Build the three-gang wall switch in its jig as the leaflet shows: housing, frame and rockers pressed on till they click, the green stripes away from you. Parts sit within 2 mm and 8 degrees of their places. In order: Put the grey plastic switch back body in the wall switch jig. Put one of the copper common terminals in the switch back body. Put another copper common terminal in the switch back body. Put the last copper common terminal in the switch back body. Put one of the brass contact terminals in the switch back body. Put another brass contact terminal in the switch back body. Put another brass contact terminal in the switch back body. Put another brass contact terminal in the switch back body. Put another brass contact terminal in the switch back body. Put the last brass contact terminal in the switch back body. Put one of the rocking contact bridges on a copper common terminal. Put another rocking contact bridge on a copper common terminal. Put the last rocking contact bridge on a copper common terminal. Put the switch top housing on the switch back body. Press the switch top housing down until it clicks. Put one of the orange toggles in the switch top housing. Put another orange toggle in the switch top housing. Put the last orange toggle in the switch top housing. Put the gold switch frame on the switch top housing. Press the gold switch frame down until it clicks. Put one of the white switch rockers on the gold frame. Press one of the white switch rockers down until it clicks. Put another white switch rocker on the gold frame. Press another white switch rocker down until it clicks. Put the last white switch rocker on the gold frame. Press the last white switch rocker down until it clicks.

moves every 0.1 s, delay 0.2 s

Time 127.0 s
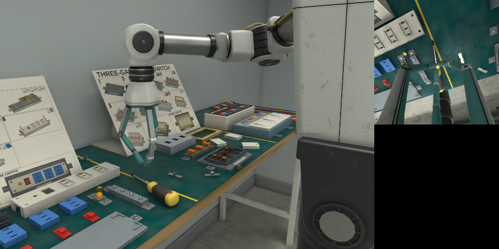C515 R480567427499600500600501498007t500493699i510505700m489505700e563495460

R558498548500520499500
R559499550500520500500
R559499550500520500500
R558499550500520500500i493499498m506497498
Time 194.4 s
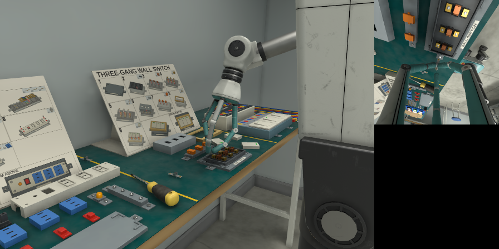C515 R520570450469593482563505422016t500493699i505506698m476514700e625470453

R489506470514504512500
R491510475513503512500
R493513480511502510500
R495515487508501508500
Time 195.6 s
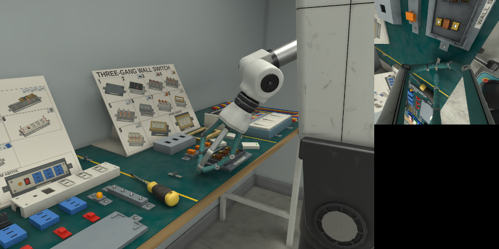C515 R514579439449586507553538424016t500493699i505506698m476514700e625472452

R500501499
R500502499
R501503499
R501503498
R500503498
R500503498
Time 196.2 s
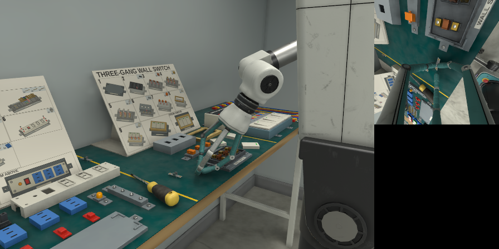C515 R514580439450586507553538424016t500493699i505506698m476514700e625472452

hold
R500499498
hold
hold
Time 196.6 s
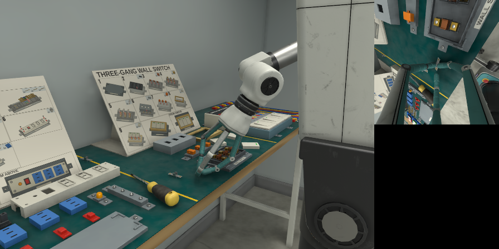C515 R514580439449586507553538424016t500493699i505506697m476514700e625473452

hold
hold
hold
Rt500497499i500500501
Ri500500501
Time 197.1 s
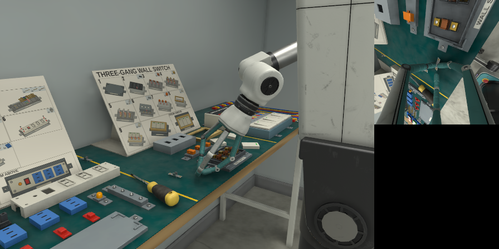C515 R514580439449586507553538424016t500493699i505506698m476514700e625473452

Ri500500499
Rt500497499i500500499
Rt500495500i501499500
Rt500494501
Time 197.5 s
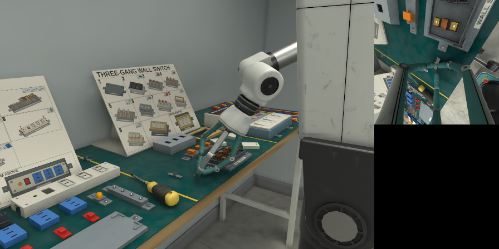C515 R514580439450586507553538424018t500489698i505506697m476514700e625473452

Rt500492502i501499501
Rt500493502i501499502
Rt500495501
hold
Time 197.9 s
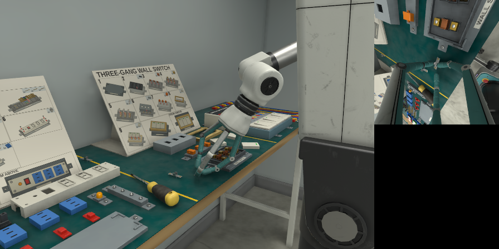C515 R514580439450586507553538424024t500480699i507505699m476514700e625473452

hold
hold
hold
R500493499i512507500m505497500
R500487499
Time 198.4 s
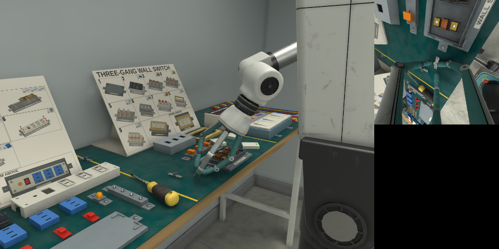C515 R514580439449586507553538424026t500478700i507504700m476514700e625473452

R499479499499502498500m504498500
R498475498498504494500
R494476498494509486500
R490479498491514477500
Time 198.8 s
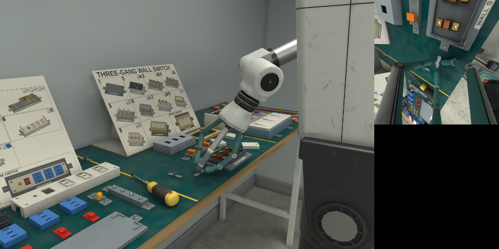C515 R514576439451587507553537424031t500478700i519511700m481511699e626471452

R487488497489519470500
R485495496490520468500
R488501496492517472500
R492504497495513478500
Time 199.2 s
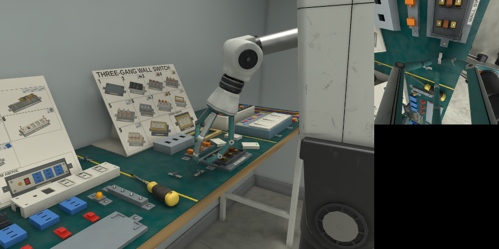C515 R512571439475597504546516413032t500478700i519511700m481511700e612487456

R497503498498508487500
hold
hold
hold
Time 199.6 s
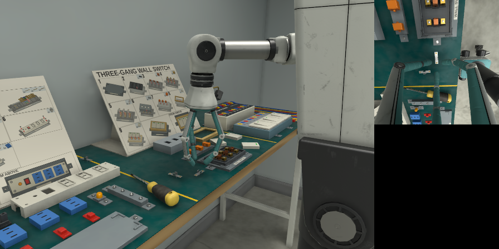C515 R511573438499600500535500406032t500478700i519511700m481511700e598497457

hold
hold
hold
Rm498501500
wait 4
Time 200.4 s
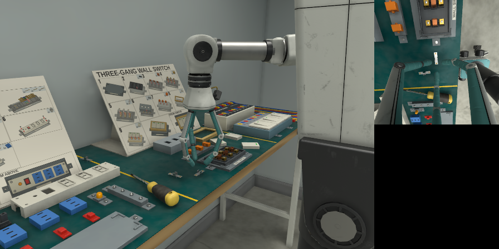C515 R511573438499600500534500406033t500478700i519511700m479512700e598497457

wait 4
R500506500500497499500
R500512501500494499500
R500518501500493499500
R500518501500495500500
R501515500
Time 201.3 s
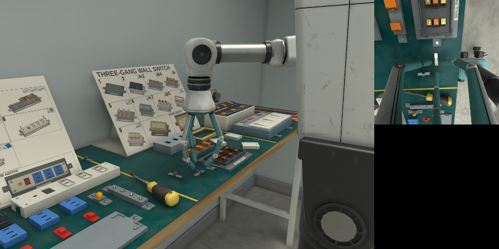C515 R511576439500600500539500408033t500478700i519511700m479512700e598498457

R501511499
hold
R500502498
hold
